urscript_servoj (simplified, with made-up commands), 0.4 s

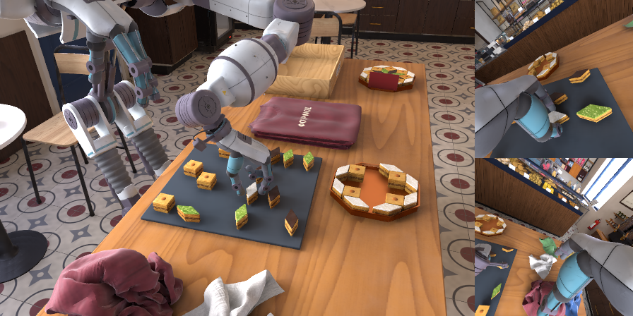R joints 25 109 11 127 -93 60 -134, 573 -391 406, 0 0 -100, 100 0 0, 119, tips 21 -14 152, 30 130 154, 6 130 155. L joints 102 9 -103 100 50 -103 134, 641 -119 39, 1 -1 -100, -76 -66 0, 18, tips 21 -31 153, 23 -84 155, 9 -55 93. Torso joints 478. Base. Camera 1122 -764 652, -53 65 -54, 79 61 -5
right: servoj([0.4367, 1.9063, 0.1930, 2.2216, -1.6161, 1.0526, -2.3425])
right: rq_move(0)
right: set_thumb([0.021, -0.014, 0.152])
right: set_index([0.030, 0.130, 0.154])
right: set_middle([0.006, 0.130, 0.155])
left: servoj([1.7862, 0.1599, -1.7978, 1.7426, 0.8727, -1.8061, 2.3430])
left: rq_move(217)
left: set_thumb([0.021, -0.031, 0.153])
left: set_index([0.023, -0.084, 0.155])
left: set_middle([0.009, -0.055, 0.093])
set_torso([0.478])
set_base([0.000, 0.000, 0.0000])

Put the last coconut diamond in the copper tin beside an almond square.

right: servoj([0.4359, 1.9065, 0.1931, 2.2211, -1.6161, 1.0522, -2.3427])
left: servoj([1.7828, 0.1599, -1.8000, 1.7421, 0.8673, -1.8041, 2.3453])
left: rq_move(255)
left: set_thumb([0.021, -0.035, 0.153])
left: set_index([0.023, -0.077, 0.154])
set_base([0.000, 0.000, 0.0003])
